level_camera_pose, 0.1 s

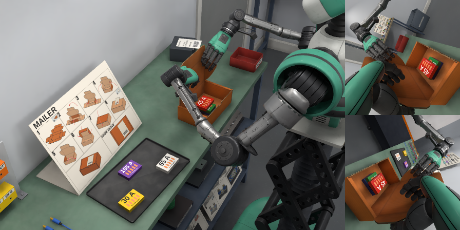R 158 1000 1494, -44 90 -2, -29 -16 -94, 60, tips 14 9 124, 21 83 125, 4 84 125, -13 84 122, -26 86 109. L 44 1000 1319, -19 89 41, -73 15 -67, 59, tips 14 -9 124, 21 -83 125, 4 -83 126, -13 -84 122, -26 -86 109. Base. Camera 2043, 0 65 76, 100 1 0
R539750624456590498471484406060t500500500i500500500m500500500r500500500l500500500 L511750580481589541427515433059t500500500i500500500m500500500r500500500l500500500 B500500500

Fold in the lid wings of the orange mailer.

R539750621452588500457476413058t502502500i500501500m500501500l497500500 L514749581478587544440523424057t502498501l497500500
